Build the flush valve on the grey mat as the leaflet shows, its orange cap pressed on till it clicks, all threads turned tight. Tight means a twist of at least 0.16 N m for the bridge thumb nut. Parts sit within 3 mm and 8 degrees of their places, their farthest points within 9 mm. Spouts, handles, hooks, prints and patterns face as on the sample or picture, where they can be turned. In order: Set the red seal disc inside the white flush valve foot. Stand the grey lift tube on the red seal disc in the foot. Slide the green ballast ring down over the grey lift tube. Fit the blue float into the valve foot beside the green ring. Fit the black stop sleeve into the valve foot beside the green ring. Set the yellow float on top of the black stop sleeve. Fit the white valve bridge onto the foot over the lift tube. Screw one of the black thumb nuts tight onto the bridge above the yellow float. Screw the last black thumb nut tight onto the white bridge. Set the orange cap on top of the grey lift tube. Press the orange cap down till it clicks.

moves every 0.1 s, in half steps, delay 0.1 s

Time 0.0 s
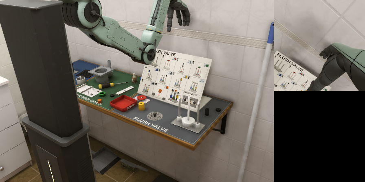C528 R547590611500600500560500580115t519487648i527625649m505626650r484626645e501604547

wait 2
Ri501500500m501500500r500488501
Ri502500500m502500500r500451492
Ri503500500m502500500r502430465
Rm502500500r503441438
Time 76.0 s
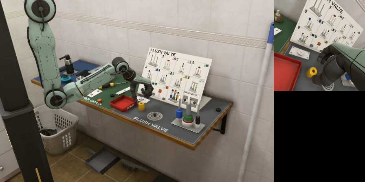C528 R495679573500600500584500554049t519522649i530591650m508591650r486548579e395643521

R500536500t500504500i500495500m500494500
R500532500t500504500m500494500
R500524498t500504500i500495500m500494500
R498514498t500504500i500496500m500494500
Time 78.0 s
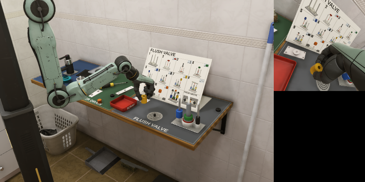C528 R501674569500600500584500554026t520532649i530578650m508576650r486549570e401643523

R569434450500502500500r500501498
R569434450r500502499
R567436451t500512497
R571438450
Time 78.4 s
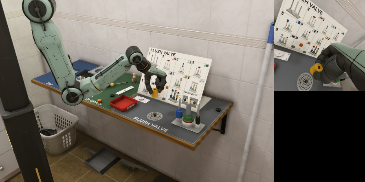C528 R516659558500600500584500554025t520532649i531578650m508576650r486551568e418641526

R573444448
R577450446
R578456443
R578462441
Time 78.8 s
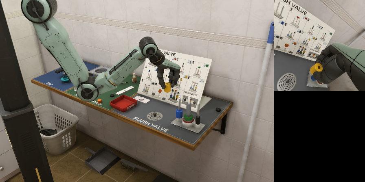C528 R532646546499600500584500554025t520532649i531578650m508576650r486552568e438636524

R580470441498502498500
R582478441
R582490441
R575512446
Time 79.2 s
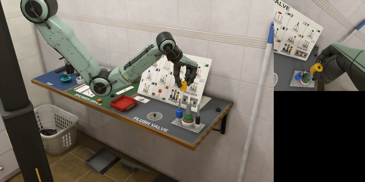C528 R550639533499600500585501553025t520532649i531578650m508576650r486552568e455627518

R562532455
R539536472500502498500
R521528486
R508514497
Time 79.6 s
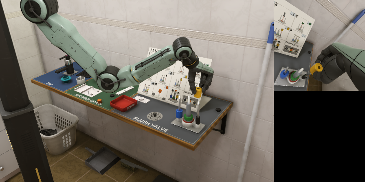C528 R564644523499600500585501553025t520532649i531578650m508576650r486552568e463620514

R500504500500500498500
hold
hold
hold
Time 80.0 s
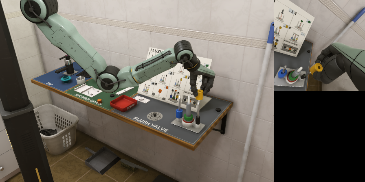C528 R565646522500600500585500553025t520532649i531578650m508576650r486552568e463621513

hold
R500500502
R500500504
R500500502
hold
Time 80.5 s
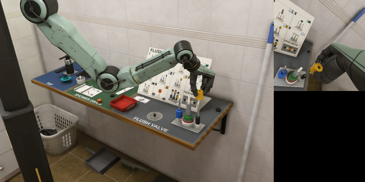C528 R565646522500600500585500553025t520532649i531578650m508576650r486552568e463621514

hold
R498508498500500498500
R498516498502500496500
R498520498
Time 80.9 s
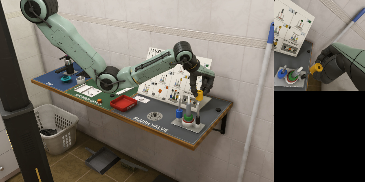C528 R565647522501600500585499553025t520532649i531578650m508576650r486552568e463621514

R498524498
R500526500
R500528500
R500530500
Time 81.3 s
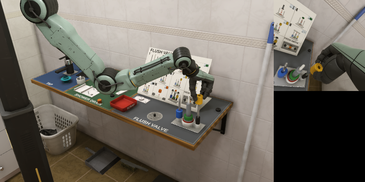C528 R565653522502600501585498553025t520532649i531578650m508576650r486552568e460623514

R500534500
R500546500
R498558500
R500554500t501511498i499495499m500491496
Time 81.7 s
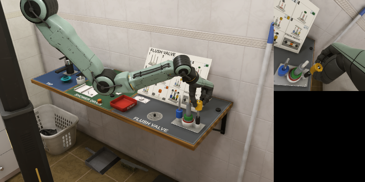C528 R565662522501600501585498553025t520532649i531578650m508576650r486552568e459624514

R500544500
R498532500
R498520500
R500508500
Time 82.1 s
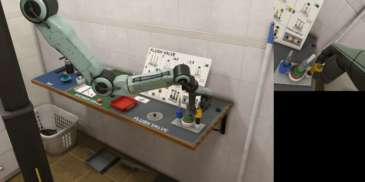C528 R565671522502600501585498553025t520532649i531577650m509575650r486552568e457625514

hold
hold
Rt501506499i499498500m500496499
R500502500t500501500i500500501m500499500
Rt500499500i500501500m500501500
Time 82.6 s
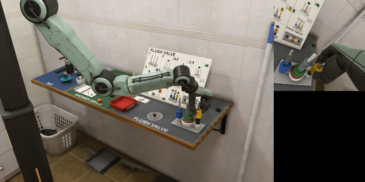C528 R565672522502600501585498553026t520531649i531577650m509575650r486552568e457625514

hold
Rt500499499i500501499m500501499
Rt500499500i500502500m500501500
Rt500495500i500506500m500506500r500500501
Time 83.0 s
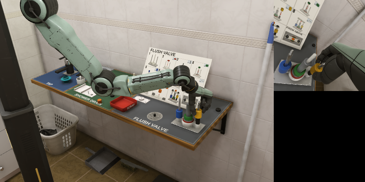C528 R565672522502600501585498553029t520530649i531578650m509577650r486552568e457625514

Rt500496500m500508500r500498505
Rt500499500m500506500r500499506
R500492500t500502500i500501500r500499506
R500480500r500499506
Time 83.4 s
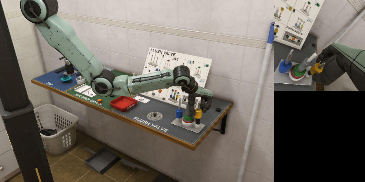C528 R565672522502600501585498553039t520526649i531584650m509584650r486551572e457625514

R500460500r500498505
R500440500r500498504
R500430500
R500428500
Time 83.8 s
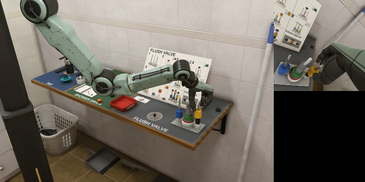C528 R565663522502600500585498553037t520528649i531584650m509584650r486549578e458625514

R500442500
R500464500
R500484500
hold
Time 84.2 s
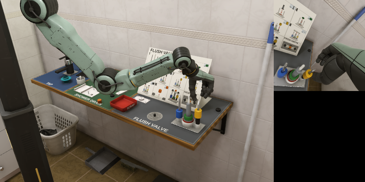C528 R565651522502600500585498553037t520528649i531584650m509584650r486548579e460623514

R500498500
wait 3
Ri500501500m499500500
Rt499494501i499508502m499493496
Rt499481502i495522503m498476480
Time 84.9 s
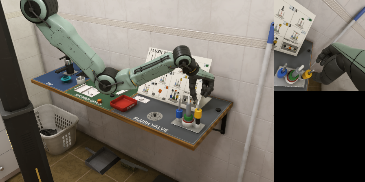C528 R565650522502600501585498553037t520528649i531585650m508584650r486548579e461622513

Rt499468500i492532500m499470459
Rt500467498i493528497m500478449
Rt501477497i494519496m501491467
Ri496509497m501500483
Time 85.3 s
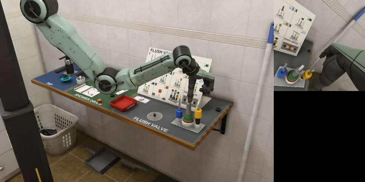C528 R565650522502600501585498553073t519494649i523619650m507552600r486548579e461622513

Rm501500494
hold
R496500504t500502501i500497501m500500498
R489504513500494500500t500505501i500494501
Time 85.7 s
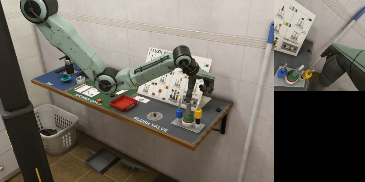C528 R565650522502600501585498553081t520487648i520623649m508552590r486548579e461622513

R477510527500486500500t500509501i500491501
R459518549498478500500t500511501i500491500
R443524566498472500500t500509501i500491500
R434526575500466500500t500506500i500490500
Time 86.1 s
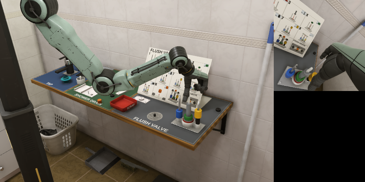C528 R558653530502600500577499563066t520497649i520612650m508553590r486548579e458625516

R430526578500464502500t500504498i500489497
R430528580500462502500t500503498i500489492
R432530580500462502500t500506499i501490486
R430530580502464502500t500508500i502491484
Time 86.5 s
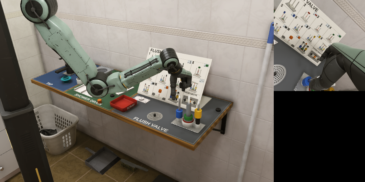C528 R543659548502600500557499582051t520504649i520597644m508553590r486548579e449631521

R430528580502464502500t500508496i502492489
R430528580500464502500t500510489i501497495
R430528580500462502500t501511482i500497498
R430528580500462502500t501510484
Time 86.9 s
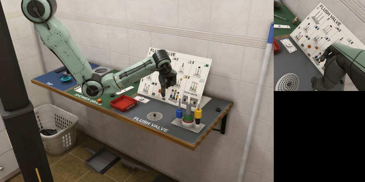C528 R527666565501600500532500595035t521516641i522588631m508553590r486548579e441634526

R432528580500464502500t500506494
R430528580502464502500t499500504i500496500m500500499r500500499
R430528578502464502500t500499499i500499500m500499500r500500501
R432528578500464500500t501502496m500500501
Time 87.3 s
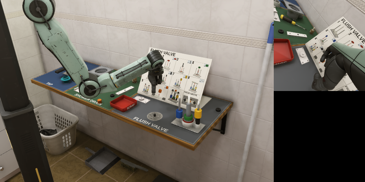C528 R511672583501600500504500600027t521523634i522585630m508553589r486548579e435636531

R430528580500464500500m500500501r500500501
R430528580502464502500t500499500
R432528580502464502500t501502500
R432528580500464502500
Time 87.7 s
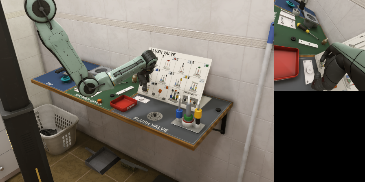C528 R496678601501600500475500597025t521524629i522585630m508552590r486548580e432637536

R432528580500464502500
R432526580502464500500
R432526578502464500500
R435526573500466502500
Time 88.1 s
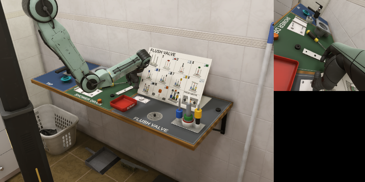C528 R480685619501600500449501586023t522527629i522585630m508552590r486548580e431636544

R444522564500470502500
R463514546502480500500
R479508526502488500500
R491502509
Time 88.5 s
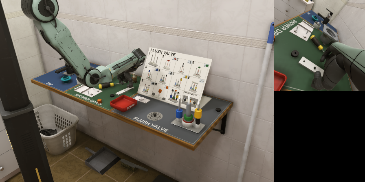C528 R469689631501600499433501574023t522527629i522585630m508552590r486548580e432633552

R498500502
hold
hold
R502510498
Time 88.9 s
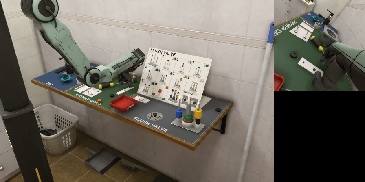C528 R469689632500600500432500574023t522527629i522585630m508552590r486548580e432633553

R502522498
R502534498500500502500
R502540498
R500532498
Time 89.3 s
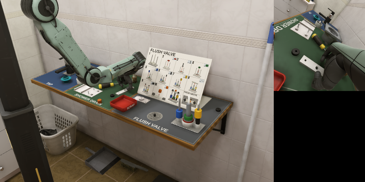C528 R469695632499600500432500574023t522527629i522585630m508552590r486548580e432633553

R500520500
hold
hold
R500500500
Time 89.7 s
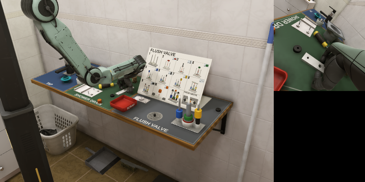C528 R469699632499600500432500574023t522527629i522585630m508552590r486548580e432633554

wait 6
Rt500503500i501497501
Rt500505500i501495501
hold
R500500498i500495500
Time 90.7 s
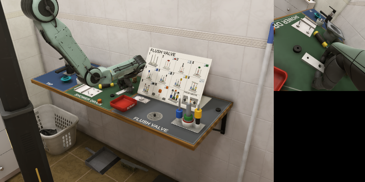C528 R469699632499600500432500574019t523529629i523583631m508552590r486548580e432633554

Rt500502500i500495500
Ri500495500
Rt500498499i500499499
R500502500t500501499i500498499m500500498r500500498
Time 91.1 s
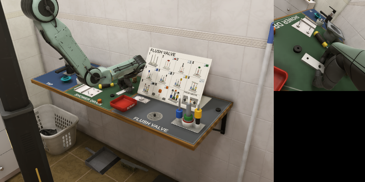C528 R469699631499600500432500574014t522532629i523578631m508552590r486548580e432633553

R500504500i500498498m500499496r500500496
Rt500504499i500497499
R500504500i500496499m500500496r500500496
Rm500500496r500500497
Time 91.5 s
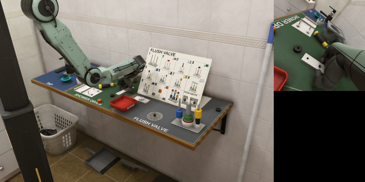C528 R469699631499600500432500574013t522532628i523578630m508552587r486548577e432633553

R500504500m500500496r500500497
Ri501496499m500500496r500501497
hold
Rm500501497r500501497
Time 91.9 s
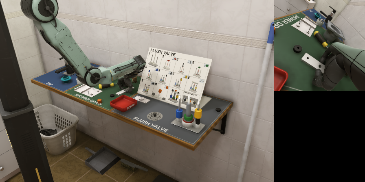C528 R469699631499600500432499574012t523533628i523578630m508552582r486549573e432633554

hold
R500502500
Rm500501499r500501499
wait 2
R500496500
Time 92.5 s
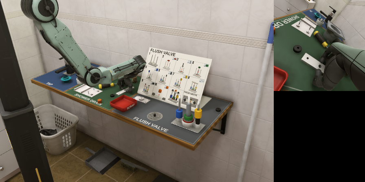C528 R469699632499600500432500574013t523533628i524578630m508554578r486550569e432633554

R500488500
R500480500
R500470500
R500450498
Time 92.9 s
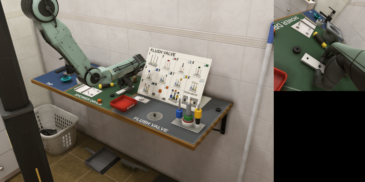C528 R469697632500600500432500574013t523533628i524578630m508554578r486550569e432633553

R503430494502502500500
R521424474504510498500
R539428452504518496500
R552438436506524495500
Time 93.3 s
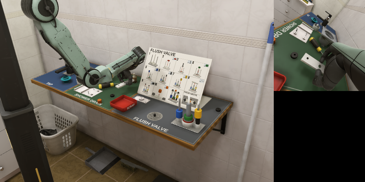C528 R471683629501600502435499576013t523533628i524578630m508554578r486550569e431634551

R559450427508528495500
R562456425505530493500
R562456423505530493500
R562456425507528493500
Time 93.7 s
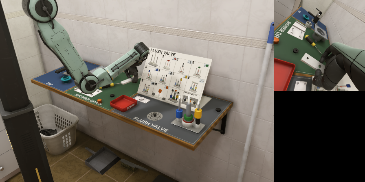C528 R484670614506600506452497588013t523533628i524578630m508554578r486550569e430637542

R562456425505530493500
R564458425505530493500
R564460423505530493500
R564462423504530496500
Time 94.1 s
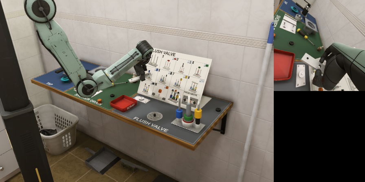C528 R498660597513599510472494596013t523533628i524578630m508554578r486550569e430638535

R566464423502530498500
R568468422502530500500
R568472422500530502500
R568476420500532504500
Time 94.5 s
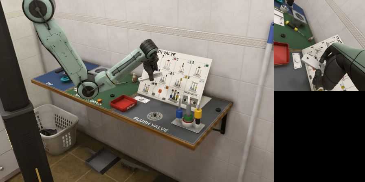C528 R512652580517598510495491599013t523533628i524578630m508554578r486550569e434637529

R568478420498532504500
R570482420499530506500
R570486420497530508500
R572488420497530508500
